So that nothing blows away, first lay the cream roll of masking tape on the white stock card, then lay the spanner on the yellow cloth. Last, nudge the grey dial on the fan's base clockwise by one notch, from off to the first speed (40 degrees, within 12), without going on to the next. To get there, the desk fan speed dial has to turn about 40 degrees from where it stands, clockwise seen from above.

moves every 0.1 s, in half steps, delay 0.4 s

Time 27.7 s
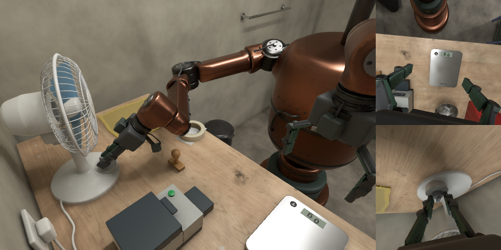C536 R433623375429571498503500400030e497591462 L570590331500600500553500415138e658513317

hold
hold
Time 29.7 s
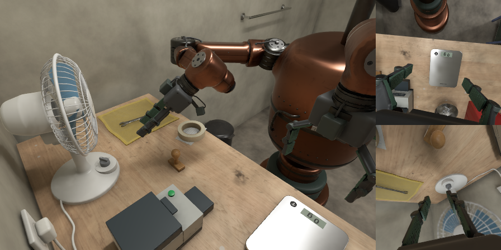C536 R466599389429570498503500400051e494570476 L570590331500600500553500415138e658513317

hold
hold
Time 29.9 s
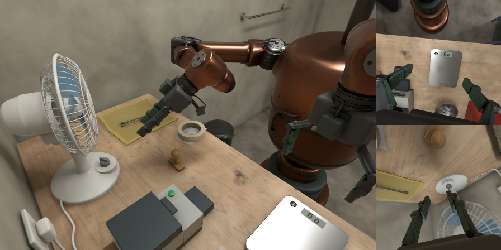C536 R466599389429571498503500400051e494570476 L570590331500600500553500415138e658513317

hold
hold
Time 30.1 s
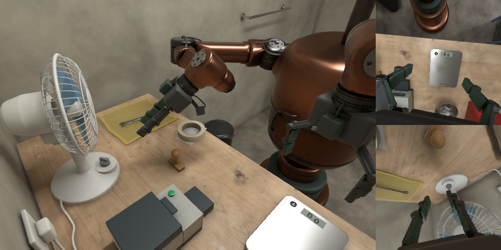C536 R466599389429571498503500400051e494570476 L570590331500600500553500415138e658513317

hold
hold
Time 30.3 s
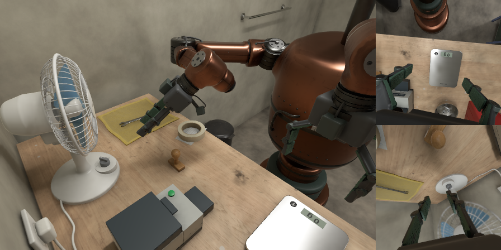C536 R466599389429571498503500400051e494570476 L570590331500600500553500415138e658513317

hold
hold
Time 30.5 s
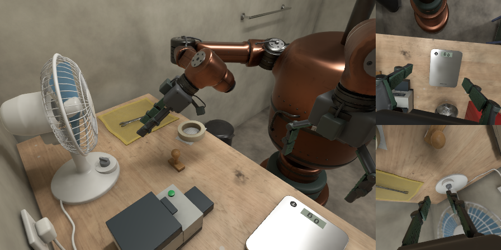C536 R466599389429571498503500400051e494570476 L570590331500600500553500415138e658513317

hold
hold
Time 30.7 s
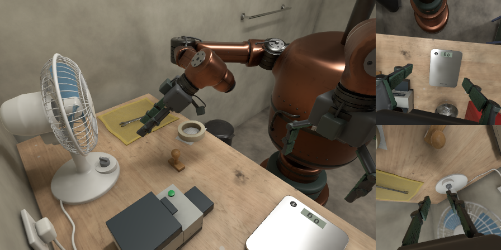C536 R466599389429571498503500400051e494570476 L570590331500600500553500415138e658513317

hold
hold
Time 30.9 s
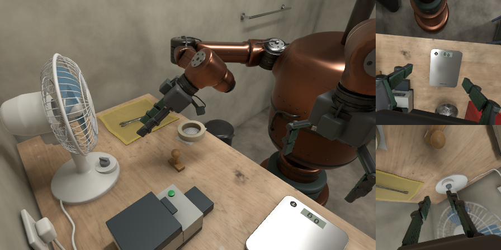C536 R466599389429571498503500400051e494570476 L570590331500600500553500415138e658513317

hold
hold
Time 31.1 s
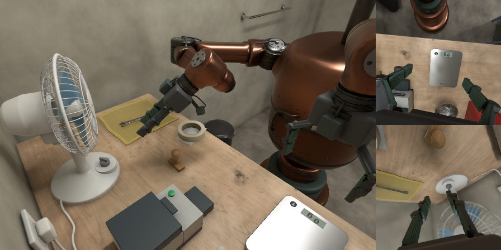C536 R466599389429571498503500400051e494570476 L570590331500600500553500415138e658513317

hold
hold
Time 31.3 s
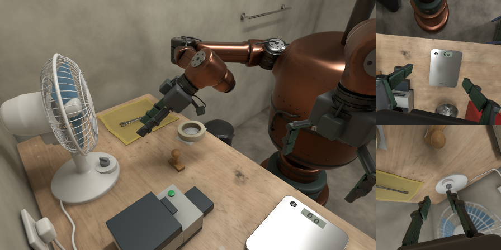C536 R466599389429571498503500400051e494570476 L570590331500600500553500415138e658513317

hold
hold
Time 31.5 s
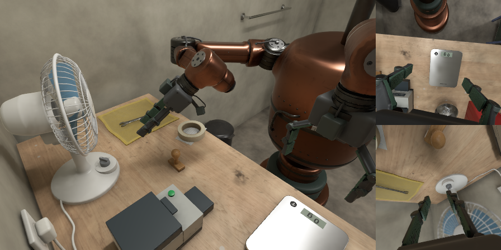C536 R466599389429571498503500400051e494570476 L570590331500600500553500415138e658513317

hold
hold
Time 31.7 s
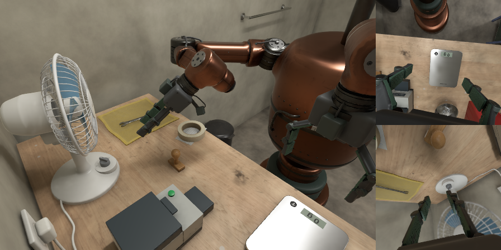C536 R466599389429571498503500400051e494570476 L570590331500600500553500415138e658513317

hold
hold
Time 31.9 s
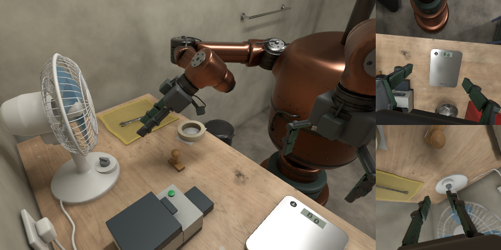C536 R466599389429571498503500400051e494570476 L570590331500600500553500415138e658513317

hold
hold
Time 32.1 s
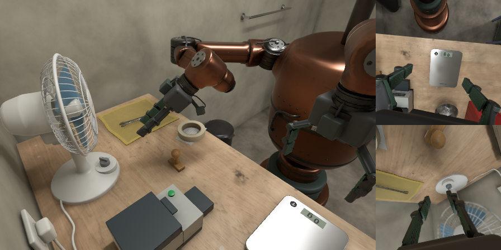C536 R466599389429571498503500400051e494570476 L570590331500600500553500415138e658513317

hold
hold
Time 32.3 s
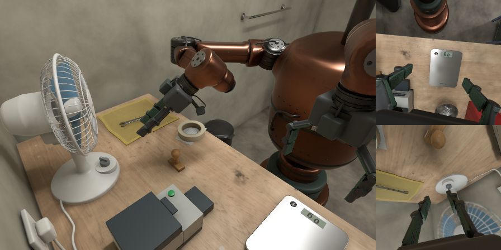C536 R466599389429571498503500400051e494570476 L570590331500600500553500415138e658513317

hold
hold
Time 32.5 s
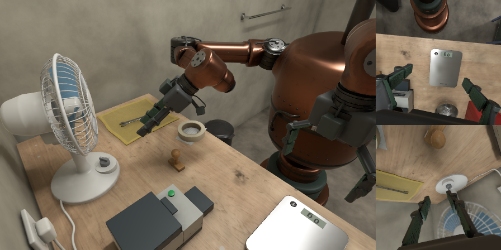C536 R466599389429571498503500400051e494570476 L570590331500600500553500415138e658513317

hold
hold
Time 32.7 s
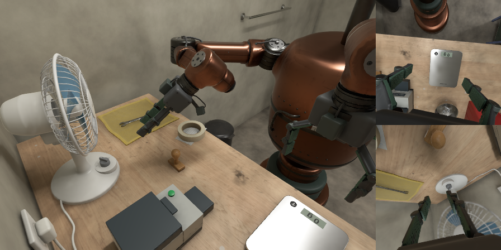C536 R466599389429571498503500400051e494570476 L570590331500600500553500415138e658513317

hold
hold
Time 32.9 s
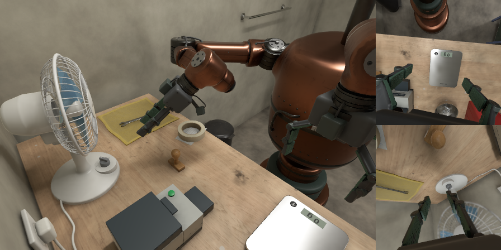C536 R466599389429571498503500400051e494570476 L570590331500600500553500415138e658513317

hold
hold
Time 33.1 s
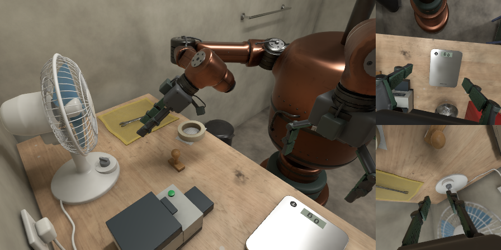C536 R466599389429571498503500400051e494570476 L570590331500600500553500415138e658513317

hold
hold
